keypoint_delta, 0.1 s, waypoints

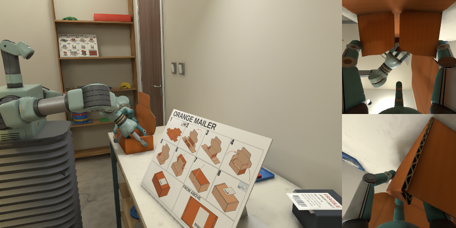R -141 410 1133, 65 75 9, -25 10 96, 4, tips 0 -16 145, 5 4 141, -6 5 141. L -240 357 1301, 30 34 -89, 76 47 44, 142, tips 0 86 144, 77 -46 143, -68 -39 147. Base. Camera 451, 0 23 97, 100 2 0

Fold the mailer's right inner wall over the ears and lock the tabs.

R500507500497503505498501496t500518491i487491491m513491491 L500500499498497499504503503t500497501i496504503m501500501 B500500500
